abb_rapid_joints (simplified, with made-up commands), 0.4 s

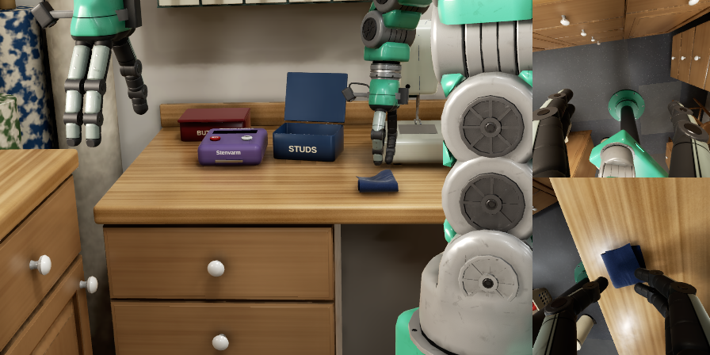R joints -14 21 6 9 5 30 47, 737 -91 66, -16 17 -97, 70 -68 -23, 36, tips 0 -27 146, 12 26 147, -12 26 147. L joints 42 2 6 23 -12 27 97, 335 536 310, 0 0 -100, 75 -67 0, 126, tips 0 75 145, 12 -74 147, -12 -74 147. Camera -598 789 530, 86 -41 -30, -44 -90 -4
T_ROB_R: MoveAbsJ [-13.5,21.1,6.0,8.8,4.9,29.9,47.0], v10, fine, tool0;
T_ROB_R: g_MoveTo 36.0;
T_ROB_R: Set_thumb [0.0,-27.1,145.8];
T_ROB_R: Set_index [11.5,26.2,146.8];
T_ROB_R: Set_middle [-11.5,25.8,146.8];
T_ROB_L: MoveAbsJ [41.8,1.5,5.8,23.4,-11.8,27.3,97.3], v10, fine, tool0;
T_ROB_L: g_MoveTo 126.1;
T_ROB_L: Set_thumb [0.0,75.1,145.4];
T_ROB_L: Set_index [11.5,-74.1,146.5];
T_ROB_L: Set_middle [-11.5,-74.1,146.5];

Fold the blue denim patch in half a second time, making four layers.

T_ROB_R: MoveAbsJ [-20.8,16.3,7.4,15.8,-7.1,23.2,51.1], v200, fine, tool0;
T_ROB_R: g_MoveTo 36.1;
T_ROB_R: Set_thumb [0.0,-27.2,145.7];
T_ROB_R: Set_index [11.5,26.3,146.7];
T_ROB_R: Set_middle [-11.5,25.9,146.7];
